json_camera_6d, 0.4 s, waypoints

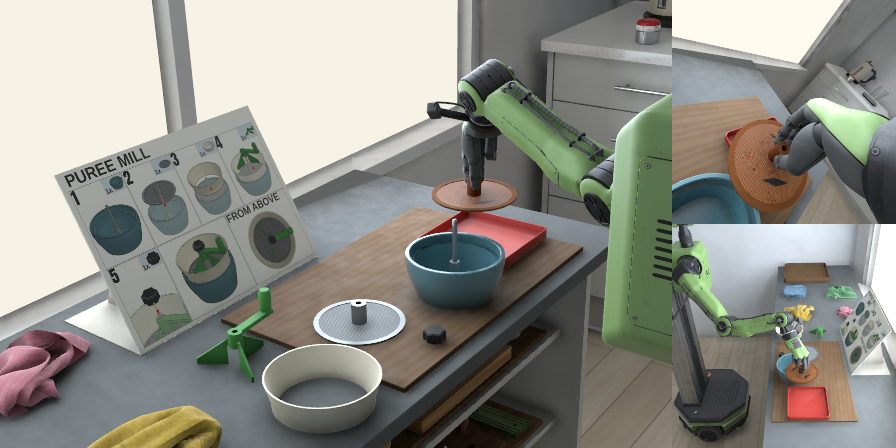R 234 -78 1660, 5 90 44, 11 -45 89, 14, tips 14 30 124, 25 58 125, 5 59 125, -10 43 56. Base. Camera 764, -5 -92 -40
{"arm": {"position": [0.234, -0.078, 1.660], "rotation": [-0.993, -0.005, 0.119, 0.109, -0.445, 0.889], "gripper": 0.014, "thumb": [0.014, 0.030, 0.124], "index": [0.025, 0.058, 0.125], "middle": [0.005, 0.059, 0.125], "ring": [-0.010, 0.043, 0.056]}, "base": [0.000, 0.000, 0.000]}

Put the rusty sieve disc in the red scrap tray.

{"arm": {"position": [0.261, -0.049, 1.737], "rotation": [-0.998, 0.009, 0.064, 0.052, -0.476, 0.878], "gripper": 0.000, "thumb": [0.019, 0.056, 0.114], "index": [0.021, 0.043, 0.119], "middle": [0.005, 0.047, 0.119], "ring": [-0.011, 0.043, 0.056]}, "base": [0.000, 0.000, 0.000]}
